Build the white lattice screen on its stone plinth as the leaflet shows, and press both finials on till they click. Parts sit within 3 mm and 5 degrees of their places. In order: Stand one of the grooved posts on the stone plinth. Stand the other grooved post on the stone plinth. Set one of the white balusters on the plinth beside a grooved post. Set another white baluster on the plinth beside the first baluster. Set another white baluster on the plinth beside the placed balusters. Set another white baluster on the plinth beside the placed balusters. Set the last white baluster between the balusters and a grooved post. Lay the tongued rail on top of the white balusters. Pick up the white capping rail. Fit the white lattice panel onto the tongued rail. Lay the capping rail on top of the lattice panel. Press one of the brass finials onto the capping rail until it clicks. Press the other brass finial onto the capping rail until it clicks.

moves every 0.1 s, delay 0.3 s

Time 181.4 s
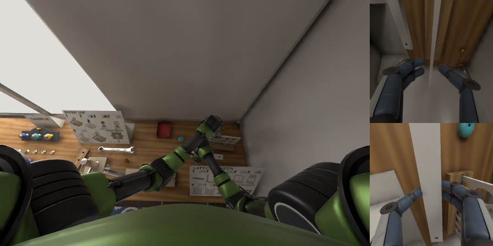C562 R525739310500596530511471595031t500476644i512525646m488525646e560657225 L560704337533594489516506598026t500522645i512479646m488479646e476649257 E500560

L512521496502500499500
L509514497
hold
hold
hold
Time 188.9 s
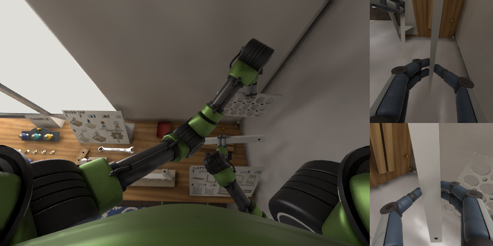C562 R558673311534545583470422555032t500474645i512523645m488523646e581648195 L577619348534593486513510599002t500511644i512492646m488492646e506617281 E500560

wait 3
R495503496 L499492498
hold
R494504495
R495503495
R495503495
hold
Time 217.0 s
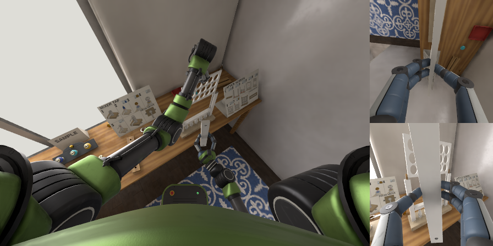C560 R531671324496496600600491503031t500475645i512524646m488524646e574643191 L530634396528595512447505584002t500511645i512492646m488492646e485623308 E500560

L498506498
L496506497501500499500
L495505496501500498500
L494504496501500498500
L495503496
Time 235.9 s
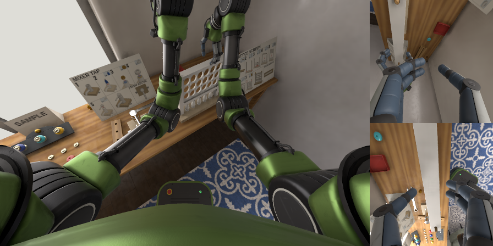C560 R533601398498600498554499416057t500462645i512537647m488536646e550610325 L495568391519577561424472559026t500522645i512480646m488479646e484612317 E500560

hold
hold
hold
L488507499500499501500t500505500i500494500m500494500
L475513499500499503500t500508500i500491500m500492500
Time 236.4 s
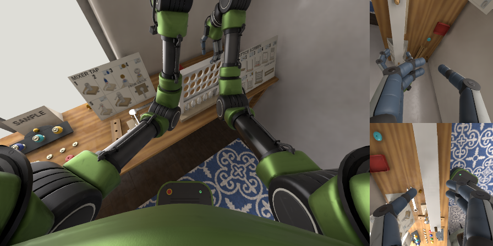C560 R534599397498600498554499416057t500462645i512537647m488536646e550609325 L495566391519577561424472559026t500522645i512480646m488479646e484610318 E500560

R499501499 L458521499501498505500
L445526499501498507500i500496500m500496500
L435531498501497508500
L429533498501496510500
L426534496500496510500
L426535495499496511500
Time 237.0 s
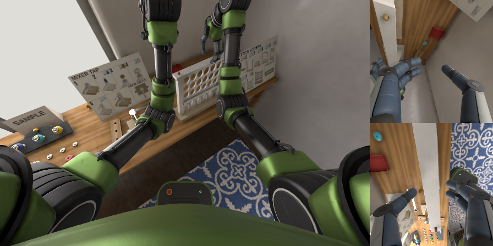C560 R533600398498600498554499416057t500462645i512537647m488536646e550609325 L484572391514577562425468557041t500530645i512471646m488472647e477616317 E500560

L426535494498496511500
L426535494498495511500
L426535494498495510500
L426535493497495510500
L426535492496496510500
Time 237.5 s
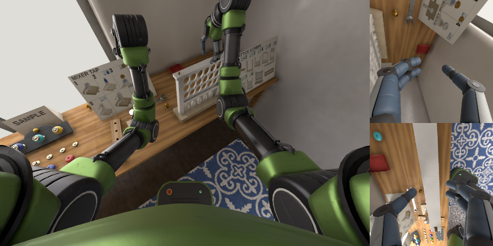C560 R534600398498600498554499416057t500462645i512537647m488536646e550609325 L453586390500578562427457554042t500530645i512471646m488471647e460630311 E500560

L426535491496496509500
L426536490496496509500
L427536489496496508500
L427536489495496507500
L428536489495496506500
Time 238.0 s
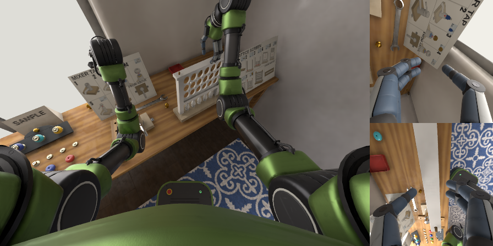C560 R534600398498600498554499416057t500462645i512537647m488536646e550609325 L417602388483580557431449551042t500530645i512471646m488471647e442641298 E500560

L428536488496496506500
L428538487496496505500
L428538487497497504500
L428539488497497503500
L429540489498497501500
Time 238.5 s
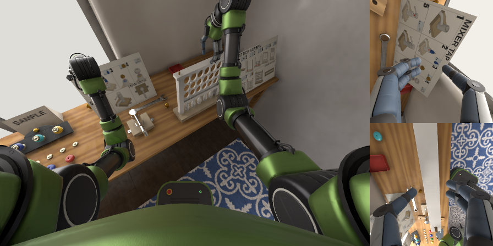C560 R534600398499600498554499416057t500462645i512537647m488536646e550609325 L389616384473582551433446551042t500530645i512471646m488471647e433645291 E500560

L431542491498498500500
L434546495500498498500
L438551500502499495500
L447557509504499491500
L458562517507500487500
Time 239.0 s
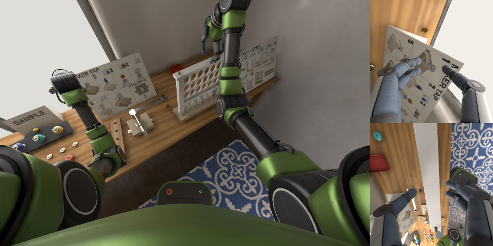C560 R534600398499600498554499416057t500462645i512537647m488536646e550609325 L358633380469583546433447551042t500530645i512471646m488471647e424647284 E500560

L475562523509500484500
L489559524510499483500
L499548519508499486500
L503537511506499490500
L504521505
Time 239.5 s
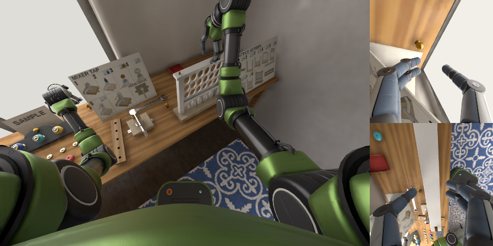C560 R534600398499600498554499416057t500462645i512537647m488536646e550609325 L336657384481584550425455548042t500530645i512471646m488471647e414643284 E500560

hold
L502503500
hold
hold
L501500500
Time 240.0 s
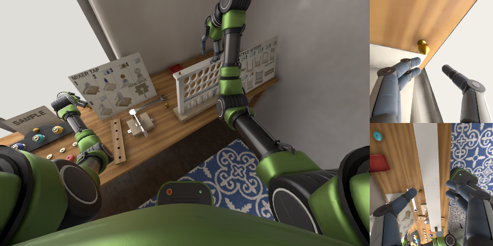C560 R534600398499600498554499416057t500462645i512537647m488536646e550609325 L336672389492582556418462544042t500530645i512471646m488471647e412642285 E500560

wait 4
L502499500
L503499500
hold
hold
hold
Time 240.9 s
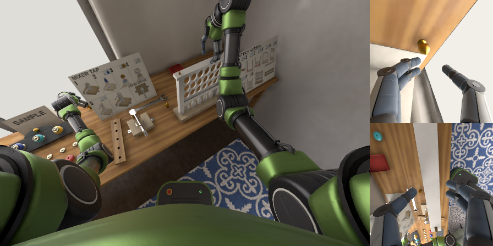C560 R534600398499600498554499416057t500462645i512537647m488536646e550609325 L337672390492582557419462544042t500530645i512471646m488471647e412641285 E500560

L499502500
L497505501
L497511501500501501500
L499517500
L501524499
L501529499
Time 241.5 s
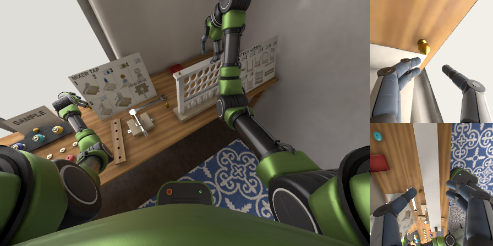C560 R534600398499600498554499416057t500462645i512537647m488536646e550609325 L336674390492582556419462544042t500530645i512471646m488471647e412641286 E500560

L501528499
L501525499
L501516499
hold
hold
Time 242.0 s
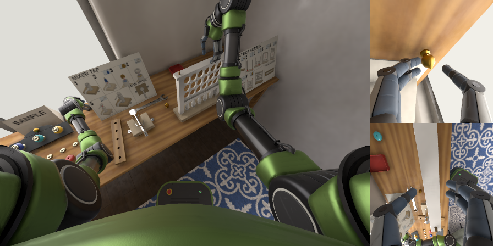C560 R534600398499600498554499416057t500462645i512537647m488536646e550609325 L336683390492582556419461545042t500530645i512471646m488471647e412641285 E500560

hold
hold
Li500499501
L500501499i500498501
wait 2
Lt500492500i500508500m500508500
Lt500488500i500512500m500512500
Lt500488500i500512500m500512500
Lt500498500i500502500m500502500
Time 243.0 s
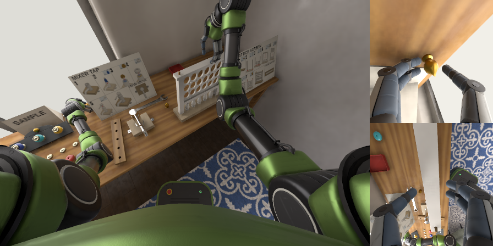C560 R534600398499600498554499416057t500462645i512537647m488536646e550609325 L336686390492582556419461544041t500530645i512472646m488471647e411641286 E500560

Lt500493497i500505498m500504498
Lt500485493i500512495m500509496
L500500500t500481491i500516493m500514494
Lt500483493
Lt500488497i500513496m500510497
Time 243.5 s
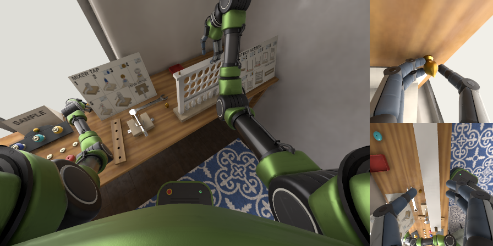C560 R534600398499600498554499416057t500462645i512537647m488536646e550609325 L336687390492582556419461544021t500519644i512480647m488482646e412641286 E500560

Lt500489497
hold
Lm500509497
hold
hold
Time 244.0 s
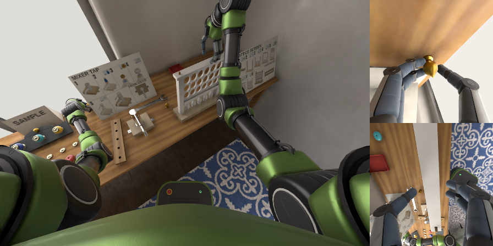C560 R534600398499600498554499416057t500462645i512537647m488536646e550609325 L336687390492582556419461545020t500519644i512481646m488483646e411641286 E500560

L501490499
L501479497499500501500
L502463492497501506500
L504452484494502512500
L510442475491503517500t500486495i500514495m500511496
L518437468489503519500t500484494i500516494m500512496
L530437467489502519500t500482492i500518493m500514495
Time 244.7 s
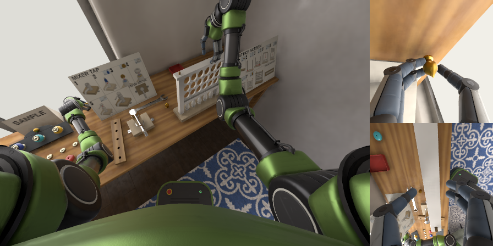C560 R534600398499600498554499416057t500462645i512537647m488536646e551609325 L336681389491583555420461545020t500519644i512481646m488483646e413642285 E500560

L541440471490502517500t500483493
L553445479492503514500
L561450486494504510500
L567454493496505507500
L570458497497505505500
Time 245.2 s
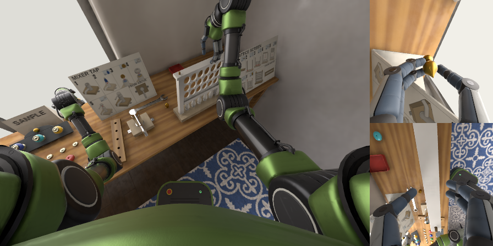C560 R534600398499600498554499416057t500462645i512537647m488536646e550609325 L344655378470585544434448554019t500518644i512481646m488483646e422649278 E500560

L572460500499506503500
L574463502500506501500
L574463503502507499500
L574464503502507498500
L575465503503507497500
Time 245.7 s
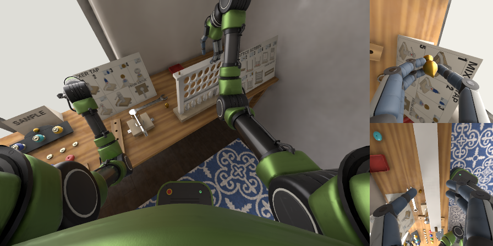C560 R534600398499600498554499416057t500462645i512537647m488536646e550609325 L371636374463583542444444561019t500518644i512481646m488483646e432652277 E500560

L575466503503508496500
L575467503504508494500
L575467503504508493500
L575467502504508493500
L576468501504509492500
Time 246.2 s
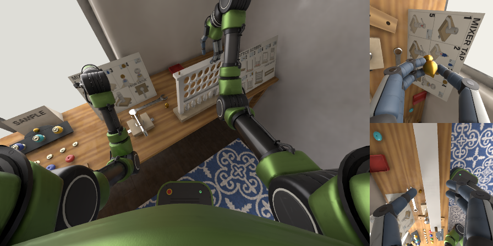C560 R534600398499600498554499416057t500462645i512537647m488536646e550609325 L402620375469582548449443564019t500518644i512481646m488483646e440651281 E500560

L575468500504509491500
L575469500503509490500
L575469499502509490500
L575470499501509490500
L575471498500509489500
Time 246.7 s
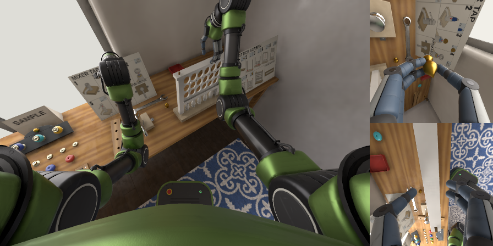C560 R534600398499600498554499416057t500462645i512537647m488536646e550609325 L434606376484581556451444567019t500518644i512481646m488483646e450647290 E500560

L575473497499508489500t500486495i500517494m500513496
L576476496497508489500t500488496i500515494m500511496
L575480496495506489500t500489497i500514495m500510497
L570490496491504490500t500488496
L560500496489502492500t500489496i500513495m500509497
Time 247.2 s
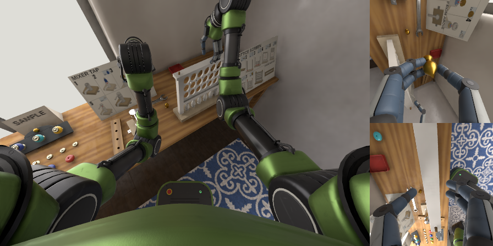C560 R534600398499600498554499416057t500462645i512537647m488536646e550609325 L467593376504581558452451572019t500518644i512481646m488483646e465639300 E500560

L541511496490501495500t500486495i500515494m500510496
L523517497493500497500t500484494i500516494m500512496
L509515498t500488496i500514495m500510497
L502509499
hold
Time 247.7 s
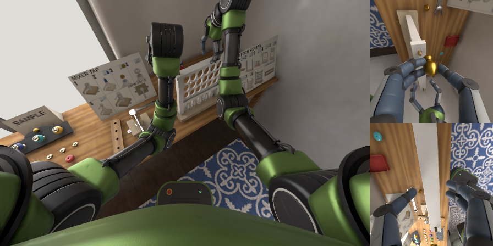C560 R533600398498600498554499416057t500462645i512537647m488536646e549609325 L495590374517586547451466580020t500519645i512481646m488483646e479629305 E500560

hold
hold
hold
hold
L499501498
L498501498
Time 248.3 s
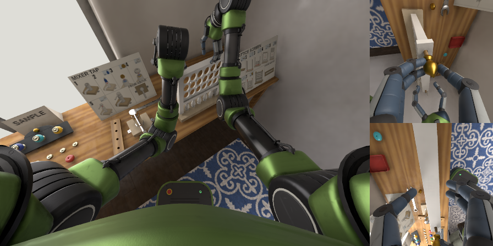C560 R533600398498600498554499416057t500462645i512537647m488536646e550609325 L497593374518588545450469581020t500519645i512481646m488483646e480631303 E500560

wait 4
L500502499
L501503500500500499500
L501505500
L500506500
L499507499
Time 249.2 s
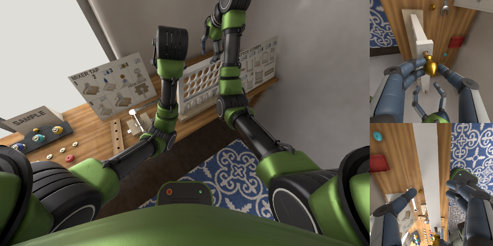C560 R533600398498600498554499416057t500462645i512537647m488536646e550609325 L497594374518588545450469581020t500519645i512481646m488483646e479631303 E500560

L499506499
L499505498
L500504499
L500504499
L500505499
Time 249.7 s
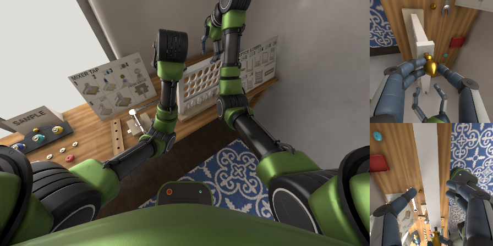C560 R533600398498600498554499416057t500462645i512537647m488536646e550609325 L497596374519587545450470581020t500519645i512481646m488483646e479632302 E500560

L500506498
L499507498
L499506499
hold
hold
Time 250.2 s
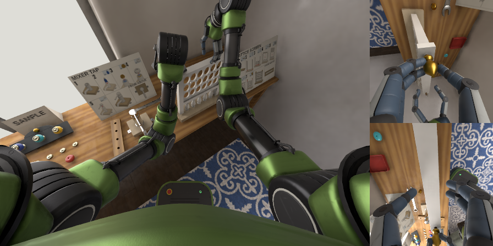C560 R533600398498600498554499416057t500462645i512537647m488536646e550609325 L497598374519587545450470581020t500519645i512481646m488483646e478634300 E500560

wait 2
L500502498
L500504498
L500506498
L500507499
L500509499t500485494i500515494m500511495
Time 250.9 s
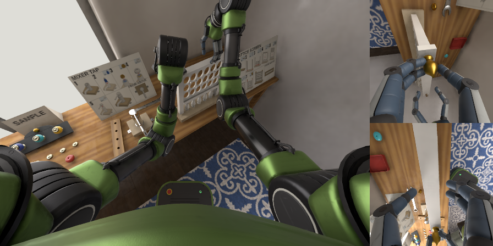C560 R533600398498600498554499416057t500462645i512537647m488536646e550609325 L497599375519587545450470581020t500519645i512481646m488483646e478635300 E500560

L500511500t500483493i500516494m500512495
L499512500t500481493i500516494
L499501500500500500500t500481493
Lt500480492i500514495m500512496
hold
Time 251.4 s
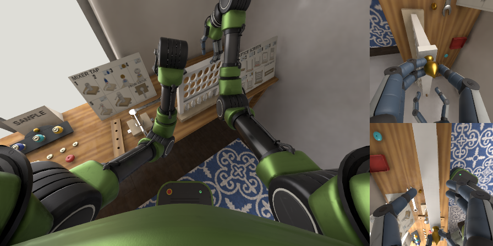C560 R533600398498600498554499416057t500462645i512537647m488536646e550609326 L497600375519587546450469581019t500520645i512483645m488485645e477636299 E500560

hold
hold
L500501498
Lt500484494i500513496m500511496
L500501499499500500500t500493498i500506499m500505499
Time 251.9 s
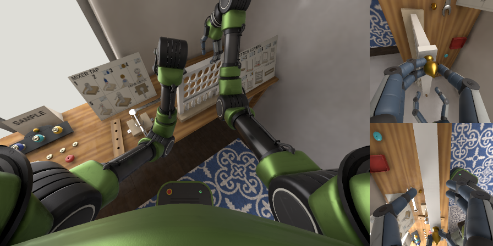C560 R533600398498600498554499416057t500462645i512537647m488536646e550609325 L497600374519587545450469581019t500519644i512482646m488484646e477635299 E500560

Lt500501500i500499500m500499500
Lt500502500i500498500m500498500
Lt500503500i500497500m500497500
Lt500503500i500496500m500496500
Lt500509500i500491500m500490500
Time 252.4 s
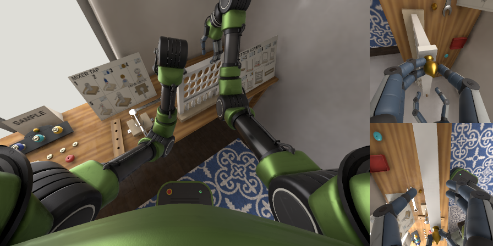C560 R533600398498600498554499416057t500462645i512537647m488536646e550609325 L497600374519587545450470581021t500520645i512481646m488483646e477635300 E500560

Lm500490500
hold
Lt500502501i500496501
Li500496501
R504501499503501501500
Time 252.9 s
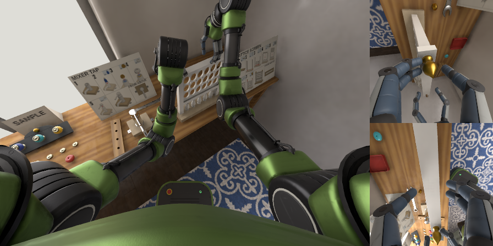C560 R533600398498600498554499416057t500462645i512537647m488536646e550609325 L497600374519587544450470581040t500530645i512473646m488473646e477635299 E500560

R511501499507502501500 Li500496501
R521501497513503502500 L500500499
R531502496518504502500 Li500496501
R542505493522506502500 L500493499i500496501
R551508490525508502500 L499484499501500500500
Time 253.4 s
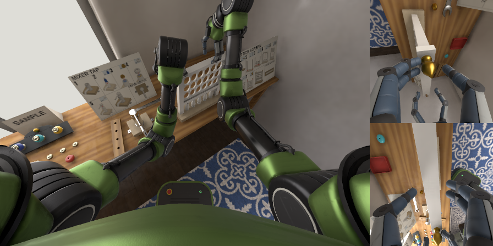C560 R536600398498600502553503415057t500462645i512537647m488536646e551610325 L497600374519587544450470581043t500531646i512472646m488470646e478635300 E500560

R557514485526510502500 L496476494503500499500i500499500
R560518481526512501500 L491474488506500497500i500501500
R560524476524513499500 L479489481509498496500
R558528473521513498500 L466510477511496496500i500502500
R553530473517513498500 L458535483509494498500
